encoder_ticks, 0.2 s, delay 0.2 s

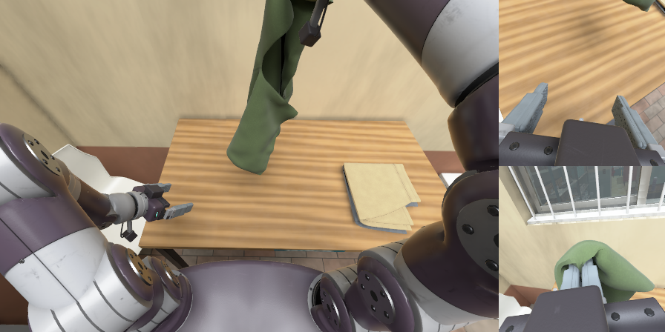R joints -15 0 -10 89 2 25 -2, 526 -63 1507, 93 26 -25, 27 -96 0, 7. L joints 42 -8 42 130 82 45 -157, 333 225 1019, 55 -45 -70, -64 -77 -1, 94. Torso joints 734. Base. Camera 16 2 1602, 60 1 -80, 1 -100 0
1881,2046,1938,3060,2071,2334,2026,7,2529,1951,2528,3527,2981,2563,256,94,734,0,0,2048

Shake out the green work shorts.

1880,2045,1938,3062,2070,2331,2026,6,2530,1951,2528,3527,2981,2563,255,94,734,0,0,2048
